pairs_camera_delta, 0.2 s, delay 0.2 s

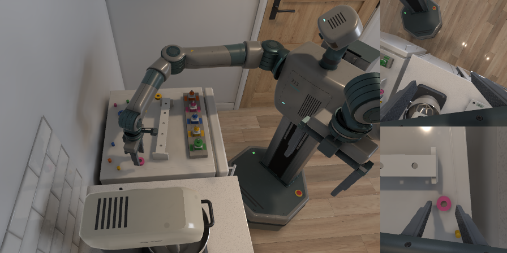R -228 135 1203, -3 61 79, -18 78 -60, 56. L 303 109 673, -3 61 79, 64 62 -45, 128. Base. Camera 1940, 3 -61 -79

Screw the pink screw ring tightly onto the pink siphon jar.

R: position x=+0 y=+4 z=+4 rotation rx=-0.1 ry=-2.4 rz=-2.5 | L: position x=+0 y=+0 z=+0 rotation rx=+0.0 ry=+0.0 rz=+0.0 | base forward=+0 left=+0 turn_left=+0.0
